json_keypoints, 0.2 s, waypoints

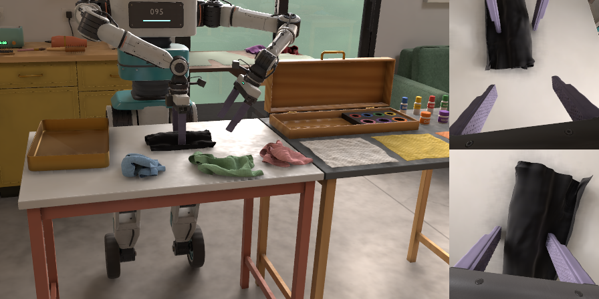R 408 34 17, 0 0 -100, 100 2 0, 82. L 414 202 73, -13 -49 -86, -99 -2 16, 100. Base. Camera 2111 -300 618, -90 27 -35, 27 96 3
{"right": {"points": [407.8, 33.2, 136.9, 357.4, 32.7, 16.7, 459.3, 34.7, 17.1]}, "left": {"points": [429.7, 260.4, 176.3, 354.7, 201.2, 82.2, 473.1, 203.1, 63.0]}, "base": [0.0, 0.0, 0.000]}

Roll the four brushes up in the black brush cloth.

{"right": {"points": [407.9, 33.1, 135.9, 357.4, 32.7, 15.7, 459.3, 34.7, 16.1]}, "left": {"points": [429.1, 266.3, 171.5, 353.5, 201.5, 81.6, 471.6, 203.3, 60.9]}}
